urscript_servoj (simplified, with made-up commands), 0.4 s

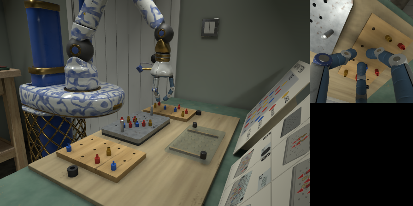R joints -27 18 -12 125 5 38 -78, 406 96 90, -1 -1 -100, 2 100 -1, 21, tips 0 -18 146, 16 9 146, -16 9 147. Torso joints 507. Base. Camera 764 -625 301, -45 85 -28, 88 48 3
servoj([-0.4646, 0.3148, -0.2115, 2.1847, 0.0920, 0.6588, -1.3657])
rq_move(218)
set_thumb([0.000, -0.018, 0.146])
set_index([0.016, 0.009, 0.146])
set_middle([-0.016, 0.009, 0.147])
set_torso([0.507])
set_base([0.000, 0.000, 0.0000])

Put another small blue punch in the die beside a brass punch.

servoj([-0.5260, 0.4038, -0.1699, 2.1405, 0.1143, 0.6105, -1.2805])
set_thumb([0.000, -0.019, 0.146])
set_base([0.000, 0.000, 0.0006])
